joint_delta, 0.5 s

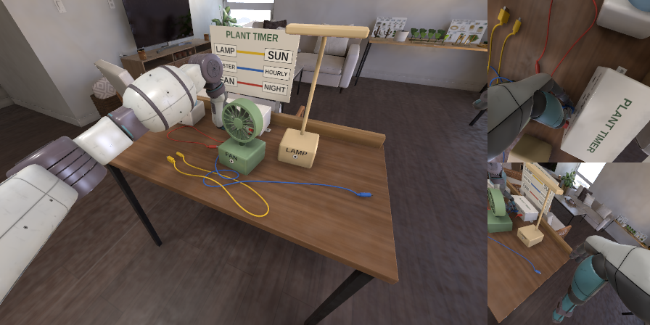R joints 129 88 -57 131 89 -90 42, 535 -396 315, 0 0 -100, 100 0 0, 119, tips 21 -14 152, 30 130 154, 6 130 155. L joints 106 27 -58 72 76 -88 167, 954 69 63, 47 -70 -54, 40 -38 84, 0, tips 23 -66 146, 31 -90 159, 9 -54 93. Torso joints 296. Base. Camera 256 6 453, 75 5 -66, 7 -100 0

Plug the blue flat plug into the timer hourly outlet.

R499500499499499501499500t500500500i500500500 L499498511453554507369500t504494497i499512498m500500501 B500500500
